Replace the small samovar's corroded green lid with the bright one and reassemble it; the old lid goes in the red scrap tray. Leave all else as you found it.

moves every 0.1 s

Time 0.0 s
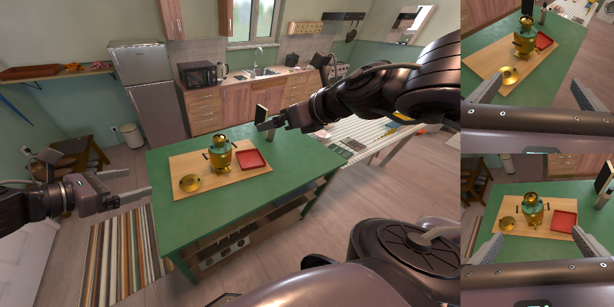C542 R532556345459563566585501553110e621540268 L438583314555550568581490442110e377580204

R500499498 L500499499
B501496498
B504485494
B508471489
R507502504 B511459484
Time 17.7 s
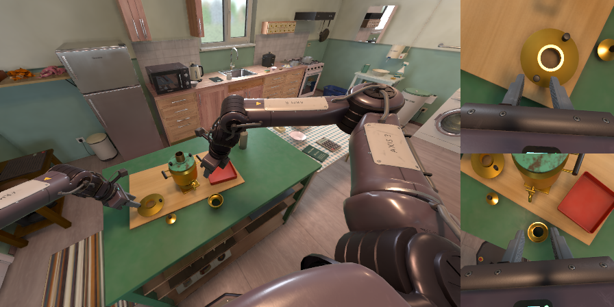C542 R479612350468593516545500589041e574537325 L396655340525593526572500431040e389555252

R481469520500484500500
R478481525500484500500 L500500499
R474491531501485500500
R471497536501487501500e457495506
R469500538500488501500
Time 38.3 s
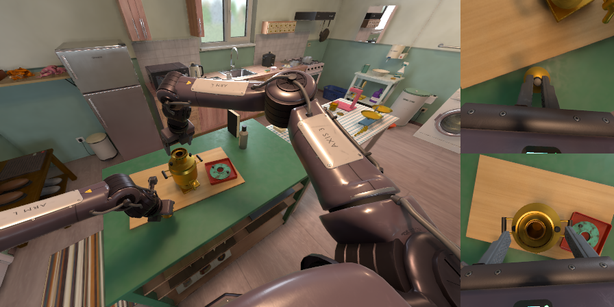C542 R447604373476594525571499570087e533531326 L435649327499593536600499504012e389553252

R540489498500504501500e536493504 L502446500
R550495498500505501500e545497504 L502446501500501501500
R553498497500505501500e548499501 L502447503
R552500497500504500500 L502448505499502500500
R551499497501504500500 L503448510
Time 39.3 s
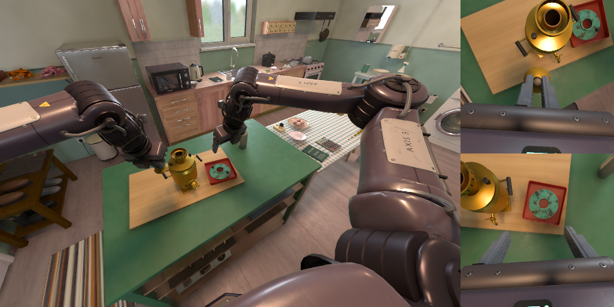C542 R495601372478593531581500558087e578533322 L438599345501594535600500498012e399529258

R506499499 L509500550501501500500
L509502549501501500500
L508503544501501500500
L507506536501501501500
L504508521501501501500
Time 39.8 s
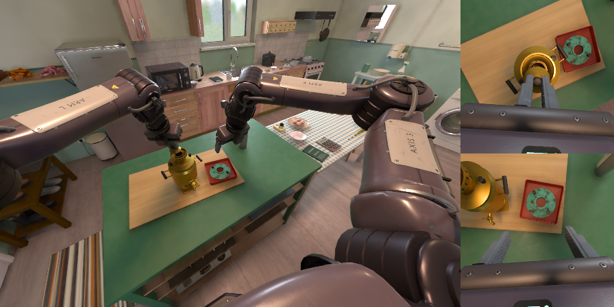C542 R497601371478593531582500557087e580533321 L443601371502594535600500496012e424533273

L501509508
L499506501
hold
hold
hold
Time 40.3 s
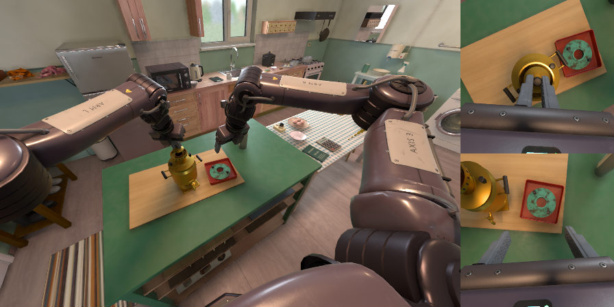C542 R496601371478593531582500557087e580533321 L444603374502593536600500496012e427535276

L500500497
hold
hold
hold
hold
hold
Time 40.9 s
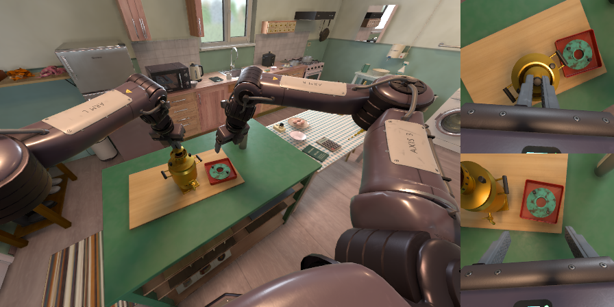C542 R496601371478593531582500557087e579533321 L444604374501593536600500496012e427535275

L499502496
L499505495
L498508495
L499510496
L500510497
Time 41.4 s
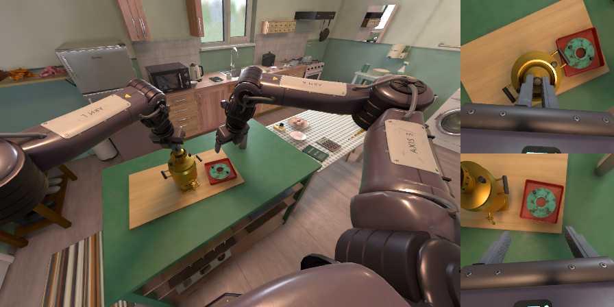C542 R496601371478593531582500557087e579533321 L444607373501593536600500496012e425537275

L499507497500500500517
hold
hold
R499499498
L500500498
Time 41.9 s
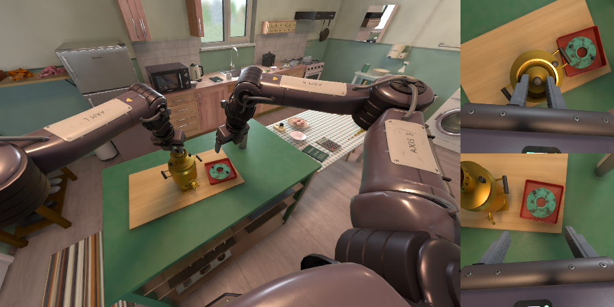C542 R496601371478593531582500557087e579533321 L443609373501593536600500496029e425538275

hold
L500498497
L499494497
L499489497
L499481497
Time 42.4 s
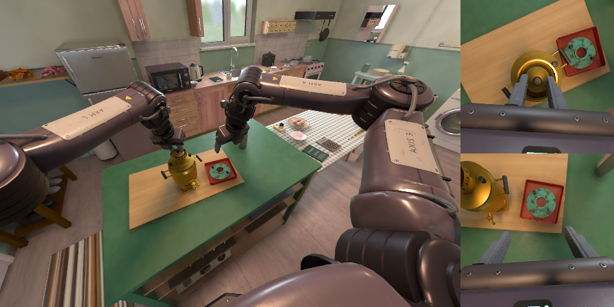C542 R496601371478593531582500557087e579533321 L443607373501593536600500496029e425537275

L497476495500499500540
L490477488501497500540
L482481480501496500540
L473488473501496500540
L468495467500496499500
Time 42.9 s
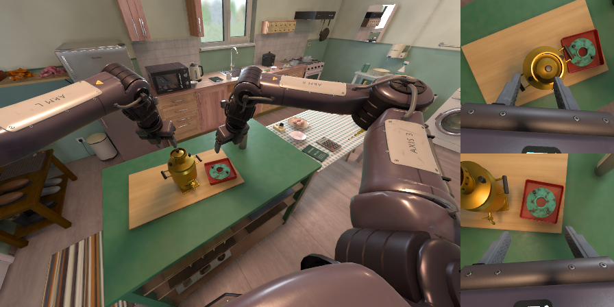C542 R496601371478593531582500557087e579533321 L436597366499593537600501501059e414530268

L466498465500496499500e462496474
L467497466500497500500
L472498470500497500500
L477498475500497500500
L483499482500498500500
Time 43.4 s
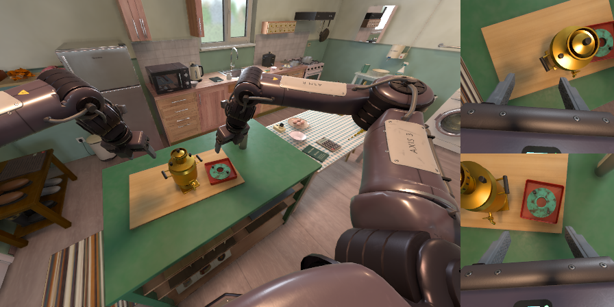C542 R497601372478593531582500557087e580533321 L420596350497593537600500508070e396529254

L490499489500499500500
hold
L499499498
hold
L500500498
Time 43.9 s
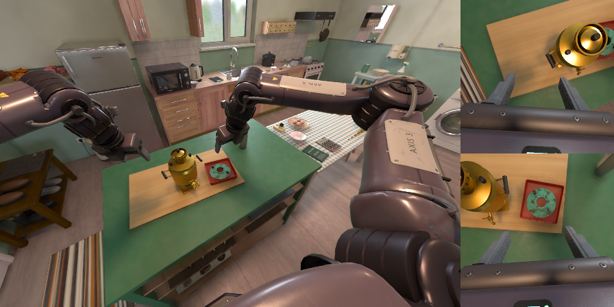C542 R497601372478593531582500557087e580533321 L417596347497593537600500508070e393529251

hold
hold
hold
hold
hold
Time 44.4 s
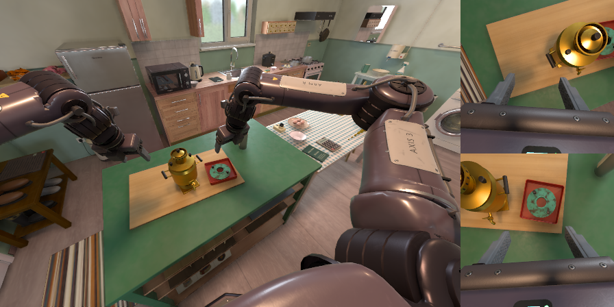C542 R497601372478593531582500557087e580533321 L417596347497593537600500508070e393529251

hold
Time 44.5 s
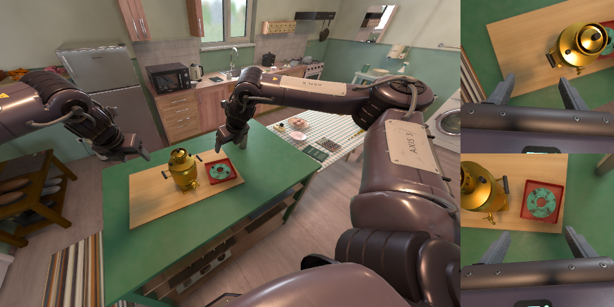C542 R497601372478593531582500557087e580533321 L417596347497593537600500508070e393529251

L500499498
done
